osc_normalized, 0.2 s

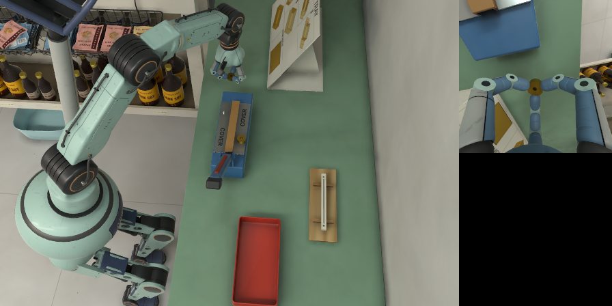R 386 424 71, 0 -1 -100, -72 70 -1, 21, tips 0 -19 132, 16 9 132, -16 8 132. Base. Camera 512 -677 1334, -7 53 -84, 100 8 -4

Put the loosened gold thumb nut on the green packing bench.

[0.007, 0.169, -0.173, 0.005, -0.004, -0.442, 0.92, 0.000, 0.000, 0.000, 0.000, 0.000, 0.000, 0.000, 0.000, 0.000, 0.000, 0.000, 0.000]
